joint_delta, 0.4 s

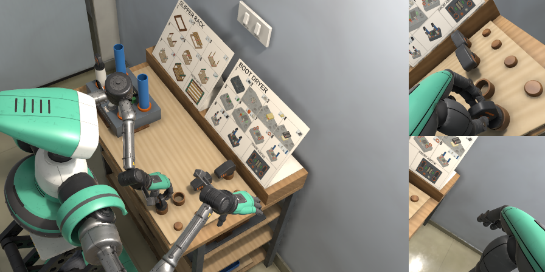R joints 57 105 -21 115 99 -74 20, 431 -412 1105, 0 0 -100, 100 0 0, 96, tips 15 -12 123, 21 106 124, 4 106 125, -13 107 122, -28 104 102. L joints 107 1 -105 119 56 -92 122, 341 -110 856, 0 0 -100, -100 0 0, 17, tips 15 -29 124, 24 -63 125, 7 -59 126, -10 -40 66, -21 -39 59. Torso joints 202. Base. Camera -104 -943 2378, 38 51 -77, 84 -54 5

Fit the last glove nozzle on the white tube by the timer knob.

L497499497499497502501497t500501500i500506500m499502500r500500500l500500499 B500500500
